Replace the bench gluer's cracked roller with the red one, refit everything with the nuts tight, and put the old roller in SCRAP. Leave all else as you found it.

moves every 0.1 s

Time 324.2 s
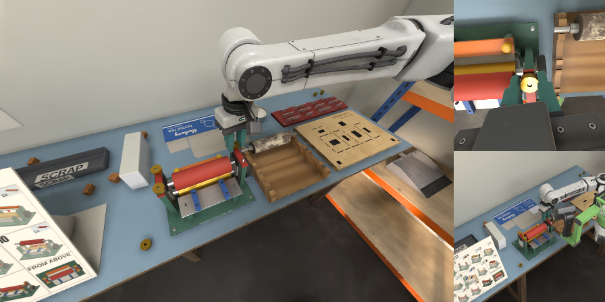C550 R502581324500600500591500542026e587515311 E475550

R500500499500537500500
R500500499500537500500
R500500500500538500500
R500500500500538500500
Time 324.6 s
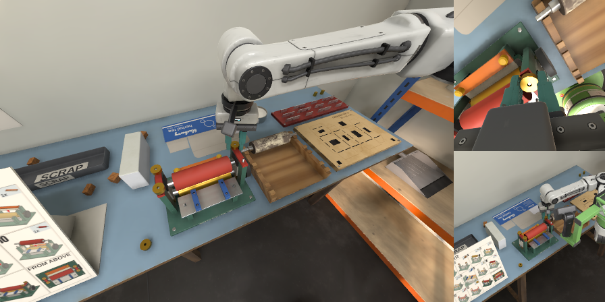C550 R502581324500600500599500488024e587513310 E475550

R500500500500537500500e500493499
R500500500500535500500
R500500500500528500500
R500500500500489500500
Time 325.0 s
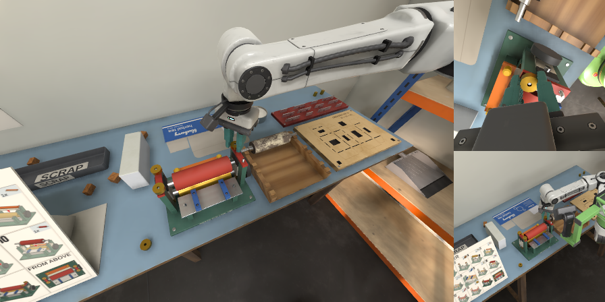C550 R502581324500600500583500445024e587511310 E475550

hold
hold
hold
hold
